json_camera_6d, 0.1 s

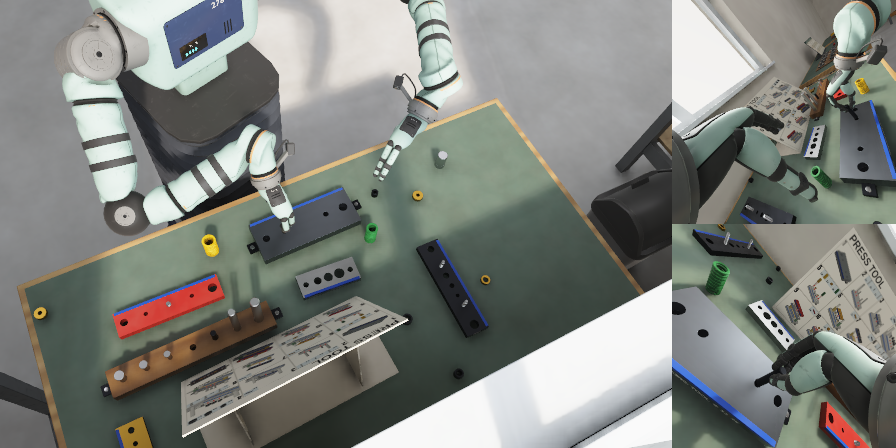R -118 -7 1286, -4 45 89, 44 81 -38, 4, tips 13 32 104, 20 48 105, 5 48 105. L 109 -133 1214, -32 63 71, 40 -59 70, 81, tips 13 10 103, 18 -89 104, 3 -90 105. Base. Camera 1229, 4 -45 -89
{"right": {"position": [-0.118, -0.007, 1.286], "rotation": [0.897, -0.376, 0.234, 0.441, 0.811, -0.385], "gripper": 0.004, "thumb": [0.013, 0.032, 0.104], "index": [0.020, 0.048, 0.105], "middle": [0.005, 0.048, 0.105]}, "left": {"position": [0.109, -0.133, 1.214], "rotation": [-0.861, -0.504, 0.063, 0.398, -0.592, 0.701], "gripper": 0.081, "thumb": [0.013, 0.010, 0.103], "index": [0.018, -0.089, 0.104], "middle": [0.003, -0.090, 0.105]}, "base": [0.000, 0.000, 0.000]}

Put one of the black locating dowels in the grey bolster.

{"right": {"position": [-0.119, -0.008, 1.286], "rotation": [0.896, -0.373, 0.239, 0.442, 0.790, -0.425], "gripper": 0.000, "thumb": [0.013, 0.042, 0.101], "index": [0.019, 0.042, 0.103], "middle": [0.005, 0.043, 0.102]}, "left": {"position": [0.108, -0.133, 1.214], "rotation": [-0.861, -0.504, 0.064, 0.398, -0.592, 0.701], "gripper": 0.081, "thumb": [0.013, 0.010, 0.103], "index": [0.018, -0.089, 0.104], "middle": [0.003, -0.090, 0.105]}, "base": [0.000, 0.000, 0.000]}
